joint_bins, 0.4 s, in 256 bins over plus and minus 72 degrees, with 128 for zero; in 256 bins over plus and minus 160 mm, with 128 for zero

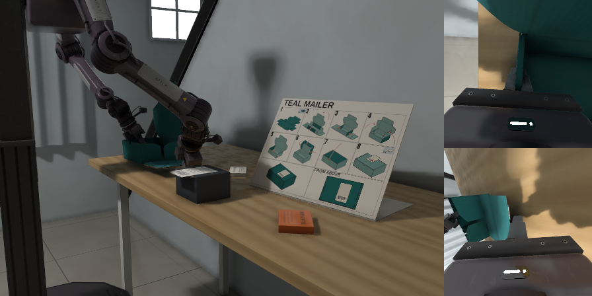R joints 7 26 -7 48 -68 -11 51, 391 -226 26, 13 66 -74, 0 -75 -66, 0. L joints 16 45 -80 88 11 -36 79, 391 186 31, 53 -7 -85, 0 -100 9, 9. Torso joints 945. Base. Camera -145 -1470 329, 47 87 -17, 88 -48 0

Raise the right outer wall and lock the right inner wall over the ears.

125 128 133 139 114 133 138 35 128 127 127 128 129 123 125 1 128 128 128 128
